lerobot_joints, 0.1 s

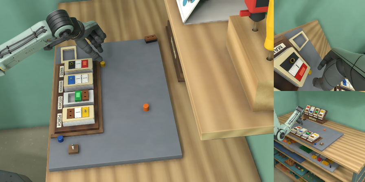R joints -2 7 106 28 -77 -80, 615 110 84, 45 -13 -88, 26 97 -1, 17, tips 20 31 148, 21 81 150, 8 53 89, -14 49 80. Torso joints 687. Camera 460 -1171 1071, 16 72 -68, 96 -26 -5
{"j1.pos": -2.3, "j2.pos": 6.9, "j3.pos": 105.6, "j4.pos": 27.9, "j5.pos": -77.1, "j6.pos": -80.0, "grip.pos": 15, "thumb_x.pos": 19.8, "thumb_y.pos": 30.5, "thumb_z.pos": 148.5, "index_x.pos": 20.6, "index_y.pos": 81.1, "index_z.pos": 149.6, "middle_x.pos": 8.2, "middle_y.pos": 52.5, "middle_z.pos": 89.5, "ring_x.pos": -13.7, "ring_y.pos": 48.5, "ring_z.pos": 79.7, "t1.pos": 686.8}

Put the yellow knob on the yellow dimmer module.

{"j1.pos": -3.5, "j2.pos": 6.1, "j3.pos": 103.6, "j4.pos": 27.6, "j5.pos": -72.6, "j6.pos": -81.3, "grip.pos": 15, "thumb_x.pos": 19.8, "thumb_y.pos": 30.5, "thumb_z.pos": 148.5, "index_x.pos": 20.7, "index_y.pos": 80.3, "index_z.pos": 149.8, "middle_x.pos": 8.1, "middle_y.pos": 52.6, "middle_z.pos": 89.7, "ring_x.pos": -13.7, "ring_y.pos": 48.4, "ring_z.pos": 79.5, "t1.pos": 686.8}
